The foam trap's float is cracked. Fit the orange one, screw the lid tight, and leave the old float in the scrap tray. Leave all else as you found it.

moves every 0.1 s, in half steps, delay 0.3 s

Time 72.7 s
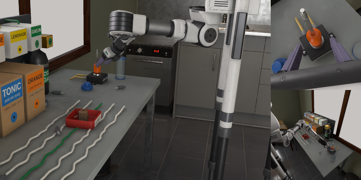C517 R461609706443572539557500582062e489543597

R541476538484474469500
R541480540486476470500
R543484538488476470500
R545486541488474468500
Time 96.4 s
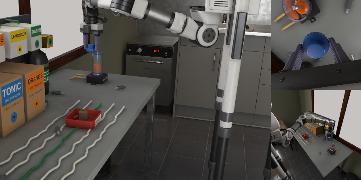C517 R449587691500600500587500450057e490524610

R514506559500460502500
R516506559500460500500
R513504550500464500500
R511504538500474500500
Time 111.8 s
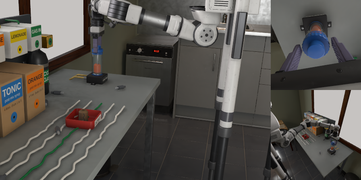C517 R454593711500600500495500400067e485534626

R500500500498380500500
R500500500500380500500
R500500500500380502500e504488501
R500500500500388500477
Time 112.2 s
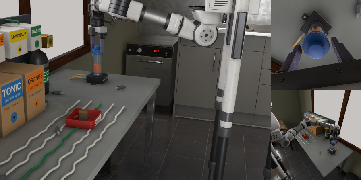C517 R454593711500600500570500429067e486530626

R500500500498428500500
hold
R500500500500498500500
hold
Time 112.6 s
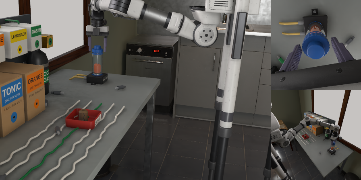C517 R454593711500600500600500499066e487527627

hold
hold
hold
R500500500500546500500
R500500500500592500500
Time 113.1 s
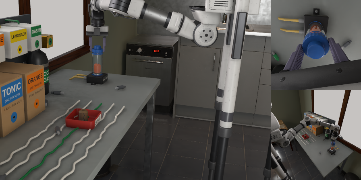C517 R454593711500600500600500504055e487526627

R500500500502618500500
R500500500502620500500
R500500500500620498500
R500500500500620498500
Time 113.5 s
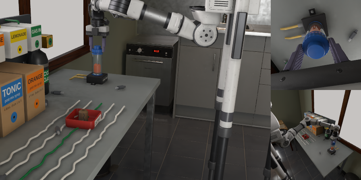C517 R454593711500600500597500475055e487528627

R500500500500620498500
R500500500500620498500
R500500500500620498500
R500500502500620498500
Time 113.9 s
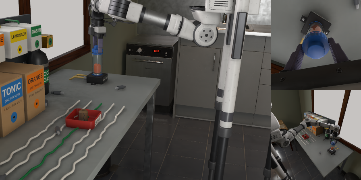C517 R454593711499600500538500408055e486531626

R500500502500620498500
R500500502500620498500
R500500502500620498500
R500500502500620498500
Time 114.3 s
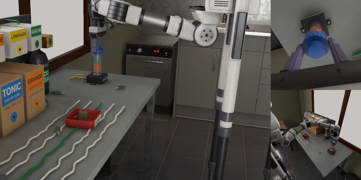C517 R454593711499600500458500409055e485535625

R500500502500620498500
R500500502500620498500
R500500502500620498500
R500500502500620498500
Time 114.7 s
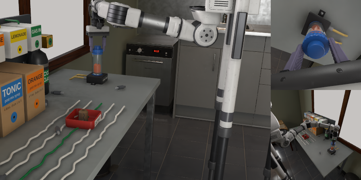C517 R454593711499600500405499469055e484537625

R500500502498620498500
R500500502498620498500
R500500502498620498500
R500500502498620498500
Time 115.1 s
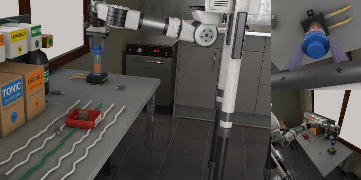C517 R454593711499600501412499548055e484540625

R500500502498620498500
R500500502498620500500
R500500502498620500500
R500500502498620500500
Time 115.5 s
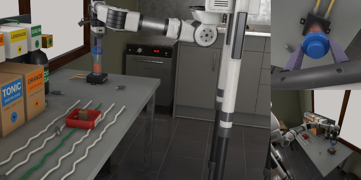C517 R454594711499600501466499594055e484542625

R500500502498620500500
R500500502498614500500
R500500502498576500500
hold
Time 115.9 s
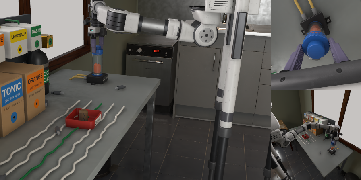C517 R454594711500600501554499584055e484543625

R500500502500506500500
hold
hold
R500500502500498500512
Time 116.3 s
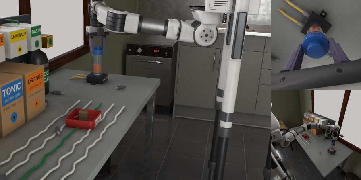C517 R454594711500600500585500553055e483544625

R500500502500496500500
hold
R500500502500490500500
R500500502500452500500
R500500500500410500500e500498500
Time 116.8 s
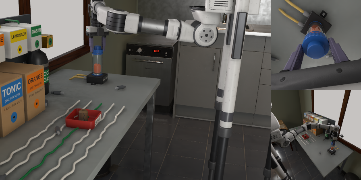C517 R454594711500600500585500553055e484544625

R500500500500386500500
R500500500498380500500
R500500500498380500500
R502500500500380500500
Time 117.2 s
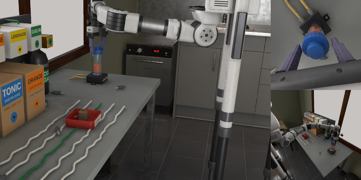C517 R454594711500600500557500582067e484544626

R500500500500380502500
R500500500500380500500
R500500500500380500500e500496500
R500500500500380500500
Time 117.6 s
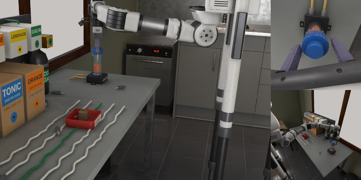C517 R454594711500600500489500599067e484542626

R500500500500380500500
R500500500500380500500
R500500498500380500500
R500500500498380500500
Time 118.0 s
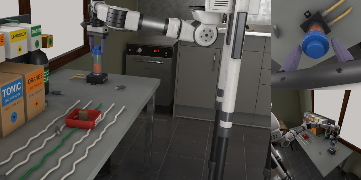C517 R454594711500600500414500551067e484541625

R500500500498380500500
R500500500500380502500
R500498500500380502500
R500500498500380500500
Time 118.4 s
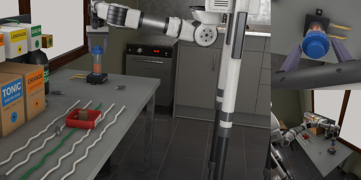C517 R454594711500600500404500471067e484538625

R500500500500382500500
R500500500500382500500
R500500500500380500500
R500500500500380500500
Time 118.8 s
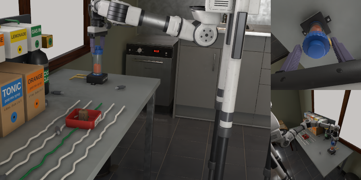C517 R454594711500600500456500410067e485535626

R500500500498380502500e504488503
R500500500498380500500
R500500500500380500500
R498498500500380500500
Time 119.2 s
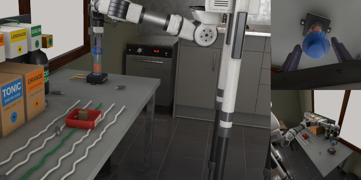C517 R454593711500600500536500407067e486532626

R500500498500380500500
R500500500498388500477
R500500500498428500500
hold
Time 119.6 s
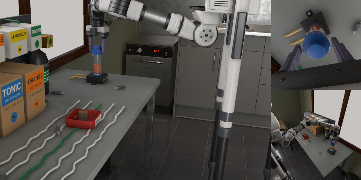C517 R454593711500600500593500463067e486529626

hold
hold
hold
hold
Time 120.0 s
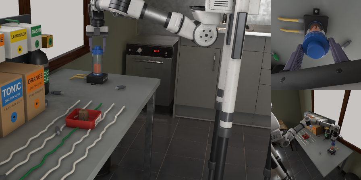C517 R454593711501600500600499504055e487527627

R500500500502546500500
R500500500502592500500
R500500500502618500500
R500500500502620500500
R500500500502620500500
R500500500502620498500
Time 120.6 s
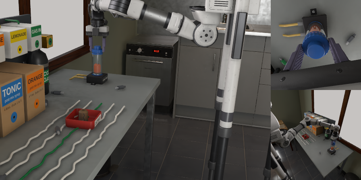C517 R454593711500600500597500475055e487528627

R500500500502620498500
R500500500502620498500
R500500502502620498500
R500500502502620498500
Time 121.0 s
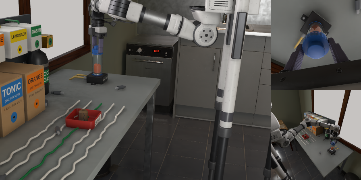C517 R454594711500600499548500412055e486531626

R500500502502620498500
R500500502502620498500
R500500502500620498500
R500500502500620498500
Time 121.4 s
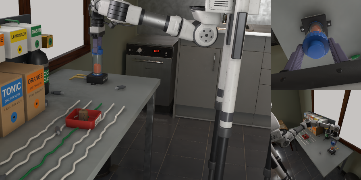C517 R454594711499600499468499405055e485535626

R500500502500620498500
R500500502500620498500
R500500502501620496500
R500500502501620496500
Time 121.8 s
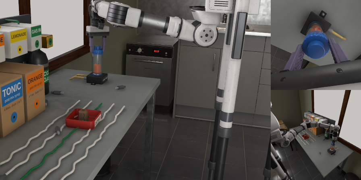C517 R454594711499600500409499459055e484537625

R500500502498620498500
R500500502498620498500
R500500502498620498500
R500500502498620498500
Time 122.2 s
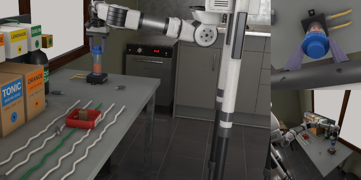C517 R454594711499600500408499539055e484540625

R500500502498620498500
R500500502498620498500
R500500502498620500500
R500500502498620500500
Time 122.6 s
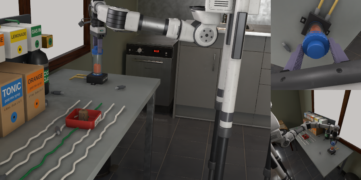C517 R454594711499600501466499594055e484542625

R500500502498620500500
R500500502498614500500
R500500502498576500500
hold
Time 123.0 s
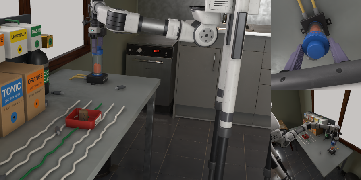C517 R454594711500600501545499589055e484543625

hold
hold
R500500502500498500512
hold
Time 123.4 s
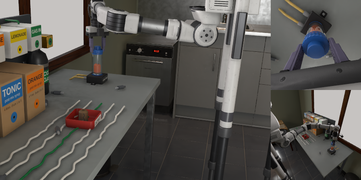C517 R454594711501600500585500553055e483544625

R500500502500496502500
R500500502500490502500
R500500502500454500500e500504500
R500500500500412500500
R500500500500386500500
R500500500498382502500
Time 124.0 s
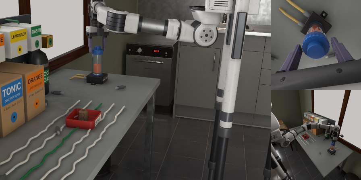C517 R454594711500600500582500557067e483544625

R502500500498382500500
R500500500500382500500
R500500500500380500500
R500500500500380500500
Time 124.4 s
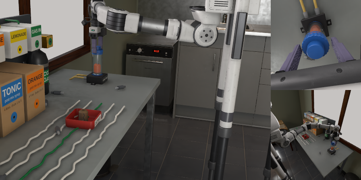C517 R454594711500600500521500598067e484544626

R500500500500382500500
R500500498500382500500
R500500500500382500500
R500500500500382502500e500496500
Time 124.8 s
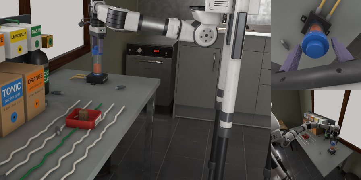C517 R454594711500600500442500582067e484542626

R500500500500382502500
R500500500500380500500
R500500500500380500500
R500500500500382500500
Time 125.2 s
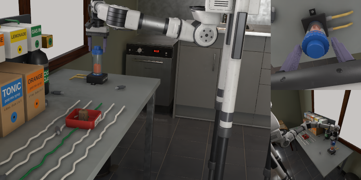C517 R454594711500600500401500515067e484540625

R500500500500382500500
R500498500500390500474
R500498500500428500500
hold
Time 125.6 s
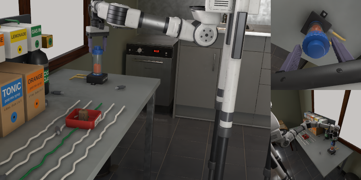C517 R454594711500600500421500438067e484538625

hold
hold
hold
hold
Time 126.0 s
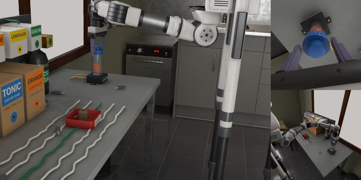C517 R454594711500600500454500411059e485536625

hold
R500500500500546500500
R500500500500592500500
R500502500500618500500
R500502500500618500500
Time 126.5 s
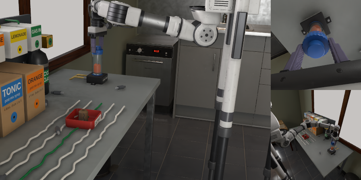C517 R454594711500600500452500412055e485536625

R500502502500618500500
R500502502500618500500
R500502502500618500500
R500502500500618498500
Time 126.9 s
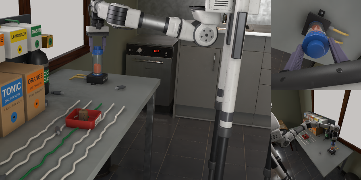C517 R454594711500600500404500471055e484538625

R500502500500618498500
R500502500500618498500
R500502502500620498500
R500502502500620498500
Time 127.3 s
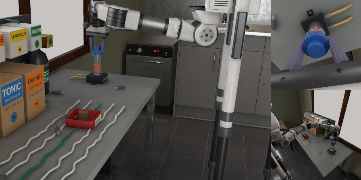C517 R454594711500600500413500550055e484540625

R500502502500618498500
R500502502500610498500
R500502502500574500500
R500502502500538500500
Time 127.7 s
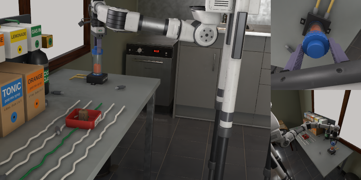C517 R454594711500600500477500597055e484542625

hold
hold
R500500502500504500528
hold
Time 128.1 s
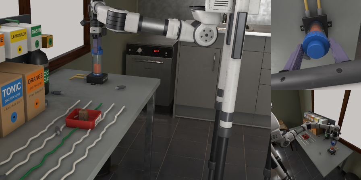C517 R454594711500600500517500599057e484543625

hold
hold
R500500500
hold
R500496500
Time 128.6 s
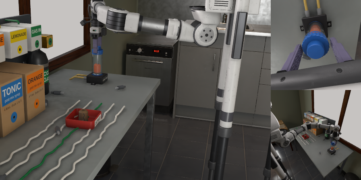C517 R454594711500600500518500598070e484543625

R500474500
R502444498
R516418488
R534408476
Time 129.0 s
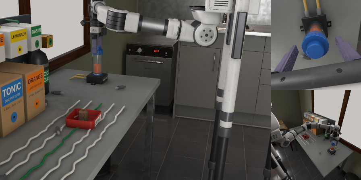C517 R454593711500600500519500598085e484543626

R558420458
R574438446e511474437
R574456446
R560468458
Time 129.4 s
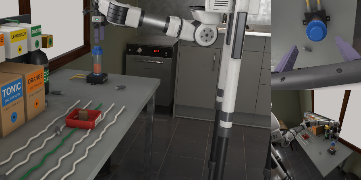C517 R459578708500600500519500598085e485536623

R536484477
hold
hold
R500500500
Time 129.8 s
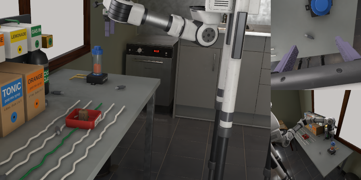C517 R472569698499600500519500598085e487531612

hold
hold
hold
hold
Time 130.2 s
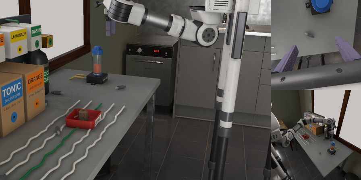C517 R473569698500600500519500598085e487531611

hold
hold
hold
hold
